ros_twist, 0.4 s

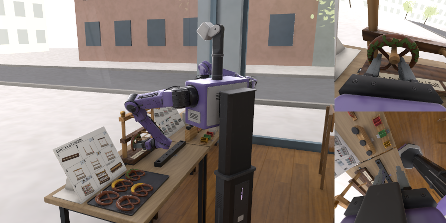R 432 -239 373, 0 0 -100, -95 -32 0, 35. L 474 301 109, 84 51 -20, 52 -85 1, 47. Base. Camera -1174 1157 792, 81 -54 -24, -56 -83 -1

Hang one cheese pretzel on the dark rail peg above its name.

right_twist: {linear: {x: 0.000, y: 0.000, z: 0.000}, angular: {x: 0.00, y: 0.00, z: 0.00}}
right_gripper: {position: 0.035}
left_twist: {linear: {x: -0.118, y: -0.011, z: -0.004}, angular: {x: -0.20, y: 0.37, z: 0.06}}
left_gripper: {position: 0.047}
cmd_vel: {linear: {x: 0.000, y: 0.000}, angular: {z: 0.000}}
